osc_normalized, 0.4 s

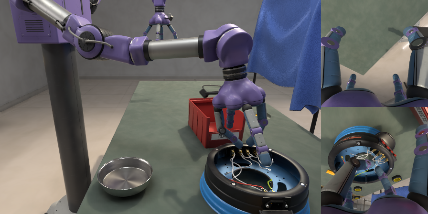R 795 -455 864, 22 -9 -97, 97 14 21, 9, tips 0 -14 177, 133 0 168, 0 14 177, -133 0 168. L 444 406 1091, 0 0 -100, 0 -100 0, 195, tips 0 110 179, 110 0 179, 0 -110 179, -110 0 179. Camera 632 -1030 1152, -12 94 -32, 99 13 0

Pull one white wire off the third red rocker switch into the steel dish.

[-0.016, 0.036, -0.090, -0.034, -0.003, -0.001, 1.00, 0.000, 0.032, -0.018, 0.016, 0.000, -0.009, 0.000, -0.047, -0.027, -0.018, 0.000, -0.010, 0.000, 0.000, 0.000, 0.000, 0.000, 0.000, -1.00, 0.000, 0.000, 0.000, 0.000, 0.000, 0.000, 0.000, 0.000, 0.000, 0.000, 0.000, 0.000]
